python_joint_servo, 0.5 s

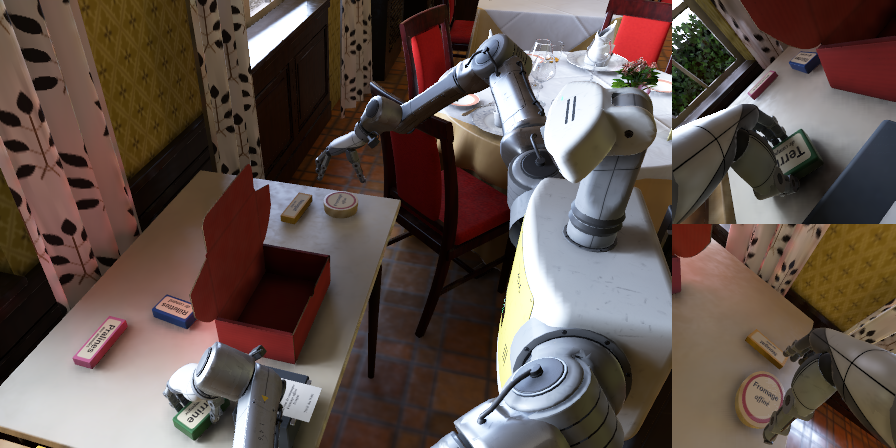R joints 82 98 -128 82 -14 16 121, 559 -661 115, 0 0 -100, 100 -1 0, 104, tips 9 -10 133, 25 112 135, 7 113 135, -11 113 131. L joints 55 43 -74 105 31 -60 65, 661 80 24, 0 0 -100, -94 35 0, 52, tips 13 -17 134, 25 -84 135, 7 -85 135, -11 -85 131. Torso joints 714. Camera 241 650 953, 20 -78 -60, -97 -24 -1
right.servo_j([1.424, 1.719, -2.236, 1.426, -0.249, 0.272, 2.112])
right.gripper.move(0.104)
right.move_thumb(0.009, -0.010, 0.133)
right.move_index(0.025, 0.112, 0.135)
right.move_middle(0.007, 0.113, 0.135)
right.move_ring(-0.011, 0.113, 0.131)
left.servo_j([0.963, 0.748, -1.298, 1.837, 0.540, -1.052, 1.127])
left.gripper.move(0.052)
left.move_thumb(0.013, -0.017, 0.134)
left.move_index(0.025, -0.084, 0.135)
left.move_middle(0.007, -0.085, 0.135)
left.move_ring(-0.011, -0.085, 0.131)
torso.move(0.714)

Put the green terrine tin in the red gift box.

right.servo_j([1.427, 1.720, -2.238, 1.426, -0.251, 0.275, 2.114])
left.servo_j([1.019, 0.762, -1.272, 1.918, 0.592, -1.149, 1.161])
left.gripper.move(0.037)
left.move_thumb(0.017, -0.054, 0.123)
left.move_index(0.023, -0.065, 0.131)
left.move_middle(0.006, -0.070, 0.132)
left.move_ring(-0.011, -0.079, 0.131)
torso.move(0.713)
